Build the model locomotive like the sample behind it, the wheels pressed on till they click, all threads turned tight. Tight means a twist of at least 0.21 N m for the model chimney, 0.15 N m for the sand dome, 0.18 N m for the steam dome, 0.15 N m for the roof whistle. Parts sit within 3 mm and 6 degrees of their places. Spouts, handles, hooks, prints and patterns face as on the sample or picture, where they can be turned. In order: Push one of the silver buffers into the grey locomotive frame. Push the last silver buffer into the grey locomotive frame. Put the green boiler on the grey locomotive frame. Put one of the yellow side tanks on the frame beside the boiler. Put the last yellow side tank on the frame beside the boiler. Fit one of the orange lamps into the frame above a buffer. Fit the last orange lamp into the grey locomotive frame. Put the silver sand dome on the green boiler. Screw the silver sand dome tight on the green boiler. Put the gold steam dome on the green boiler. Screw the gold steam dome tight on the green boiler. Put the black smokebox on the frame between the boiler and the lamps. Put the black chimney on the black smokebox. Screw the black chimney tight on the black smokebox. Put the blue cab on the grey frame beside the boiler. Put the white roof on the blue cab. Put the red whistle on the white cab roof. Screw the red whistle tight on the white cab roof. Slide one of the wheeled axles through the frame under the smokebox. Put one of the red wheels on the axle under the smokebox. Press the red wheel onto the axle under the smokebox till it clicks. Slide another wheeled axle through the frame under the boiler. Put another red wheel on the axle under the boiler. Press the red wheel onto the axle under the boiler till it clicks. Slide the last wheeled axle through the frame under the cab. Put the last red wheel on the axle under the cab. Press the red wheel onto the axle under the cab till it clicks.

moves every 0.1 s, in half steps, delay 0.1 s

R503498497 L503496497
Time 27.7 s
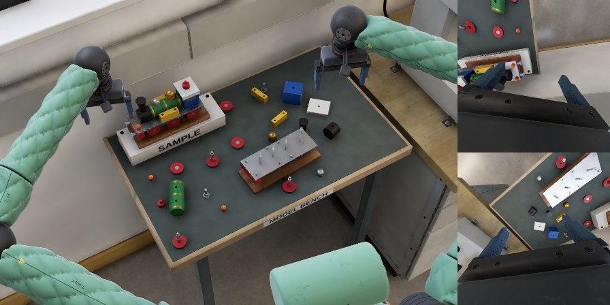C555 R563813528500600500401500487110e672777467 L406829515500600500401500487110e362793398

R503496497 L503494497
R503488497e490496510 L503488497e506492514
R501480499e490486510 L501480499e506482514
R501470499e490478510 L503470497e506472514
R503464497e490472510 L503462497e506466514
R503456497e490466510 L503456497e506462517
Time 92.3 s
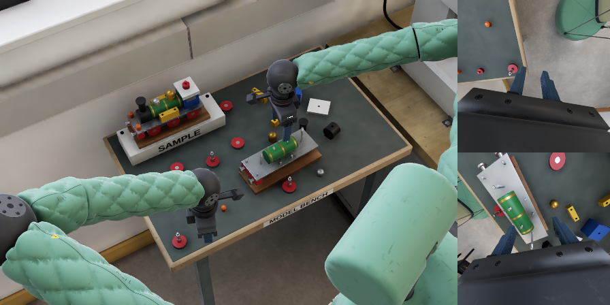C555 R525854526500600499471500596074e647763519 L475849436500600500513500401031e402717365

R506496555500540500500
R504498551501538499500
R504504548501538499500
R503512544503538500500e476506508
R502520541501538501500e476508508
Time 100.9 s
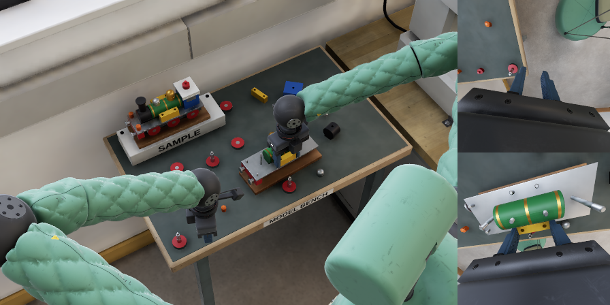C555 R529869507500600500584500554058e647770519 L475848436500600501513501401031e402717365

R500496497
hold
hold
hold
hold
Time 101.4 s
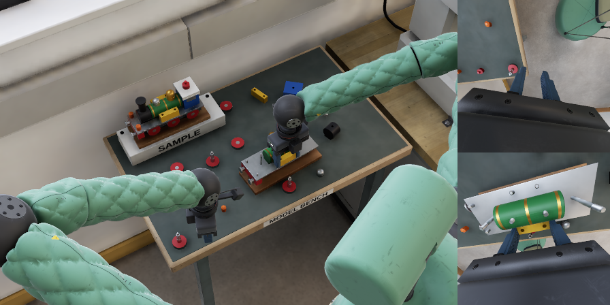C555 R529869507500600500584500554058e647770519 L475849436500600500513500401031e403717365

hold
R501496496500500500512
hold
hold
hold
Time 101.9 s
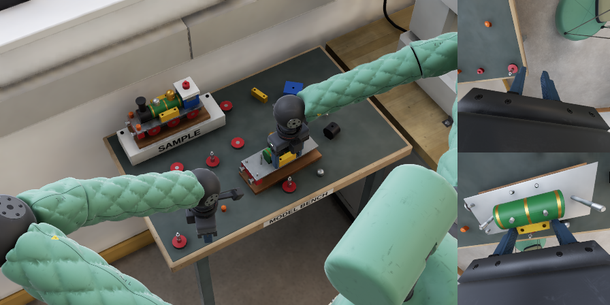C555 R529869507500600500584500554070e647770519 L475848436500600501513501401031e402717365

R500492497
R500480497
R500460497501502501504
R500436497
R500426500500506500500
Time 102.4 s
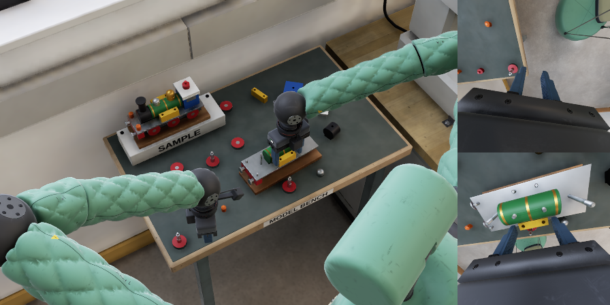C555 R529864507499600500585500553073e648769518 L475848436500600500513501401031e402717365

R497434506500510500500e496478502
R495456523501516499500
R488474544500524500500
R486488564500530500500
R484494578500534500500
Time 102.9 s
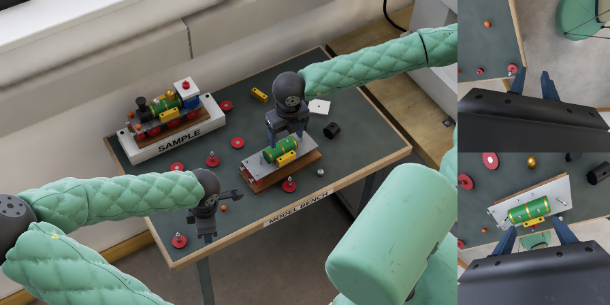C555 R527852514499600500591501541074e650764518 L475849436500600500513500401031e402717366

R482496583500538500500
R482494585500538500500e464498512 Le502508504
R482494585501538499500e459494514
R482494585503538500500
R481496584501538501500
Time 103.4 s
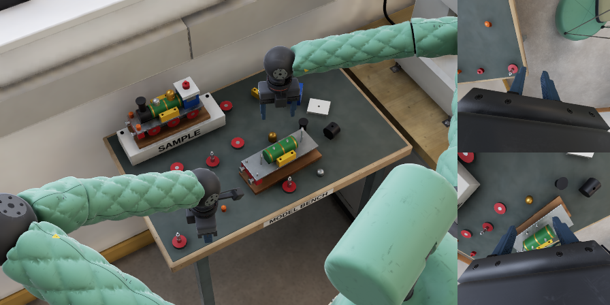C555 R523852536500600500600500508074e645764519 L475848436500600501513501401031e403717365

R481496587501540501500
R481496587500540500500
R482496585501538499500
R482498585501538499500e440500514
R482498583501538501500
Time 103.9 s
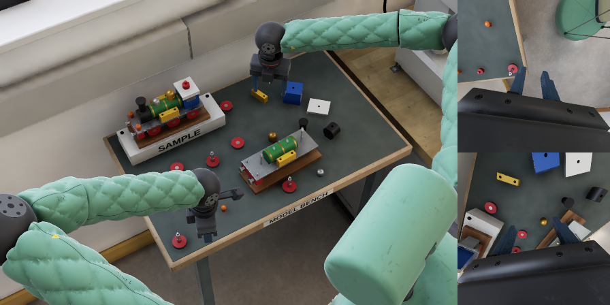C555 R517852560500600500596500473074e636765522 L475848436500600500513501401031e403717365

R484506581501538501500
R485522577503538500500
R485542565503536500500
R487564554501534499500
R491578536500526500500
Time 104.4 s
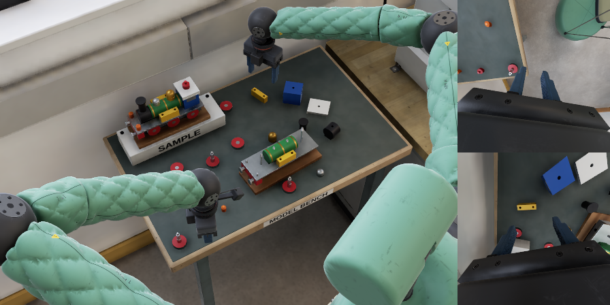C555 R513859580500600500582500442074e624767524 L475848436500600501513501401031e403716365

R496582518501520501500
R500570506501514501500
R501548499503508500500e466528501
R500528494e468518502
R498514496
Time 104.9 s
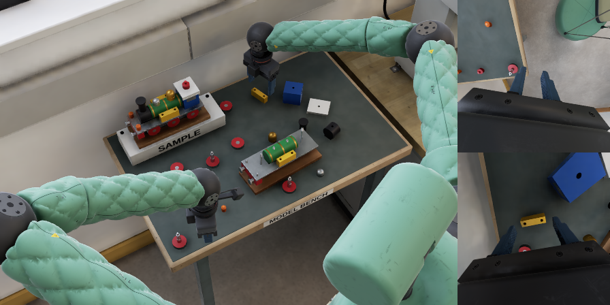C555 R512877584500600500573500432074e617775525 L475848436500600500513501401031e403716365

R500506497500502500500
hold
hold
hold
hold
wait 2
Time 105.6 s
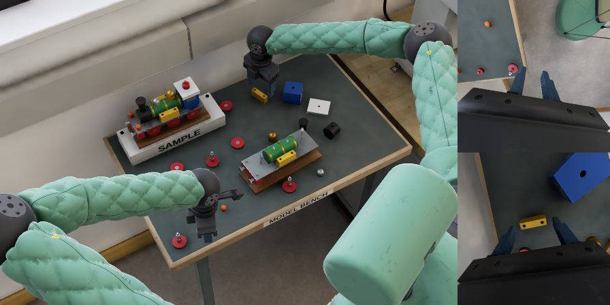C555 R512879584500600500572501431074e616776525 L475848436500600500513501401031e403717365

hold
R499506499
R497518500
R496528499499498499500
R497532497
R500524497500500500500
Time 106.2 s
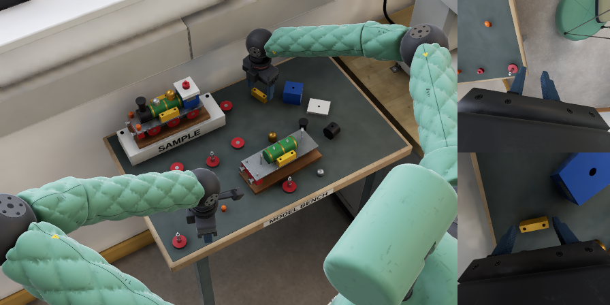C555 R511883584500600500573500431074e614778525 L475848436500600500513501401031e403717365

R500512497
hold
hold
R501496496500500500474
hold
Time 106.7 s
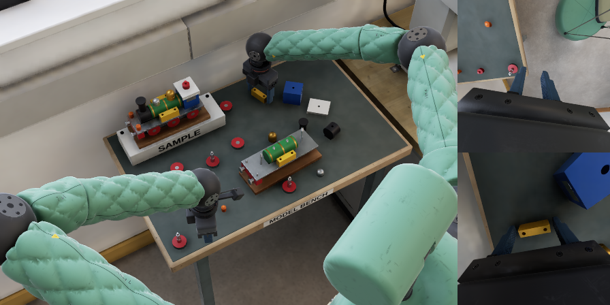C555 R511887585500600500573500431074e613780525 L475848436500600501513501401031e403716365

hold
hold
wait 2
R500484497
R500472494500498500500
R501462484500492500500
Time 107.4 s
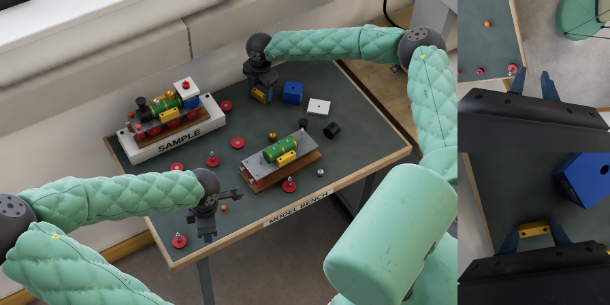C555 R511886584500600500573500431058e613780525 L475848436500600500513501401031e403717365

R503462470500484500500
R506464453500474500500
R508474442500466500500
R505478436500462500500
R505476436500462500500e513490498
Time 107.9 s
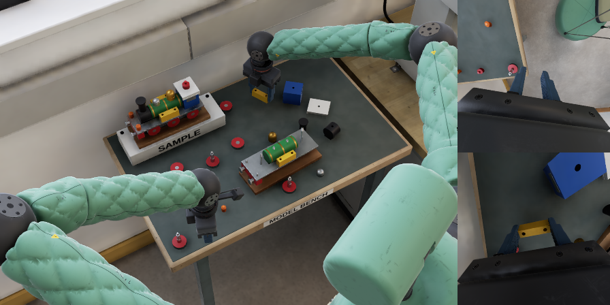C555 R512879576500600500584500445058e620776524 L475848436500600501513501401031e403716365

R505476436500462500500e508490500
R507478435500462500500e510490498
R508480436499462499500e510498498
R505474436500462500500e510496498
R508480436500462500500e510500498
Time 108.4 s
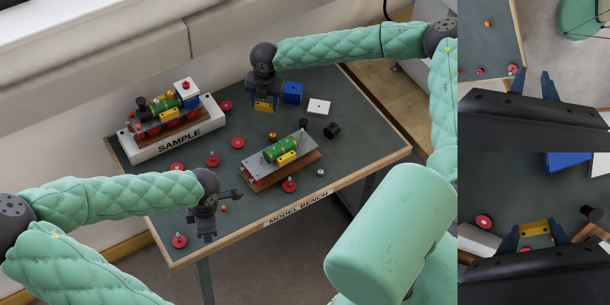C555 R514873560500600500597500477058e628772524 L475848436500600501513501401031e403716365

R505476436500462500500
R507478435499462499500
R507478435499462499500
R505478436500462500500
R507478435500462500500
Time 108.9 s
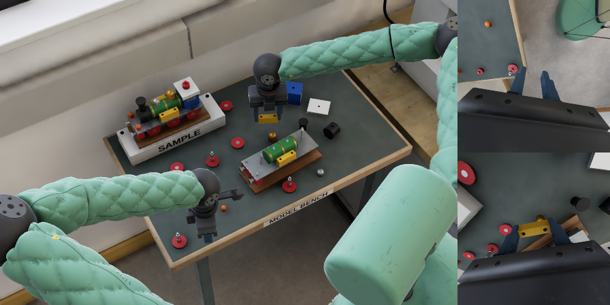C555 R516869544500600500599500511058e634770522 L475848436500600501513501401031e403717365

R508478436500464500500
R507478438499462499500e503492500
R506478439499462499500e496492502
R504480443500468500500e496492502
R505492457500476500500
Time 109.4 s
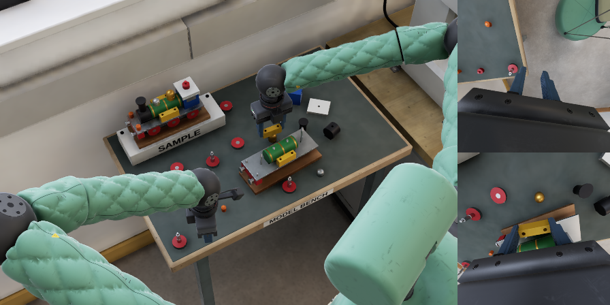C555 R518864529500600500590500544058e638767521 L475848436500600501513501401031e403716365

R502500474500486500500
R501508487
R500506494
R500500497500500500500
hold
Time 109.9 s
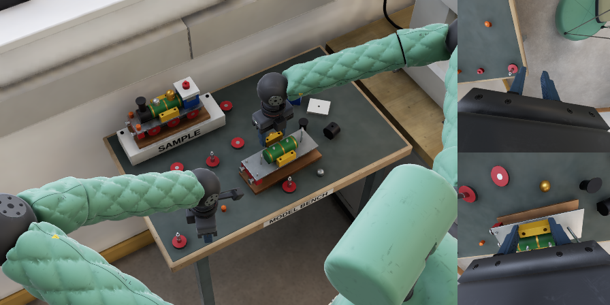C555 R519865523500600500584500554058e639768521 L475848436500600500513501401031e403717365

R500496497
hold
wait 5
R501496496
R503498494
R504500493
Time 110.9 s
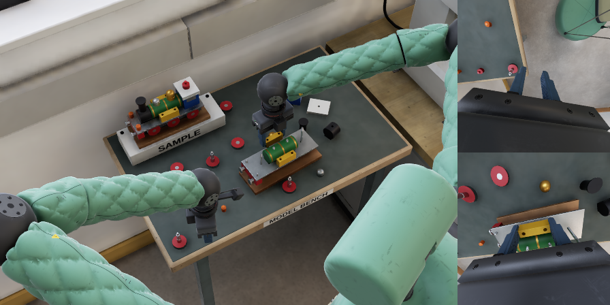C555 R519865523500600500584500554058e639768521 L475848436500600500513501401031e403717365

R503502491501500501500
R501504493
R501506496
R500506497
R500508497
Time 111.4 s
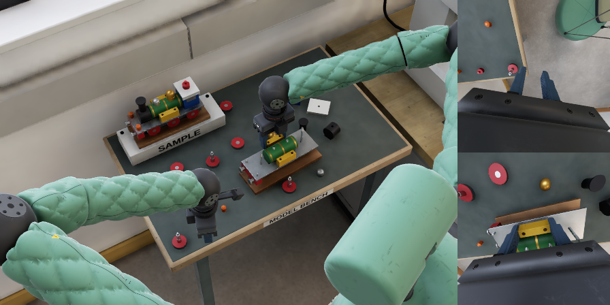C555 R520867522500600501584500554058e639768521 L475848436500600501513501401031e403717365

R500510497
R500508497
R500508497
R500508497
R500508497
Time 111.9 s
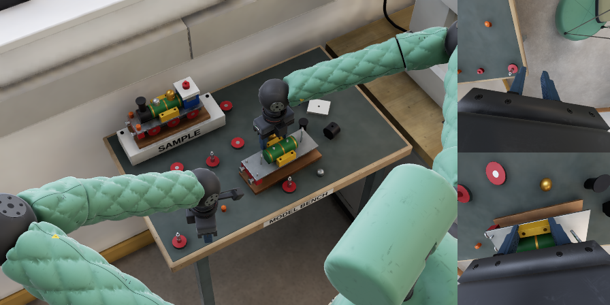C555 R519869522500600501584500554058e638770521 L475848436500600501513501401031e403717365

R500514497
R500496497
hold
hold
hold
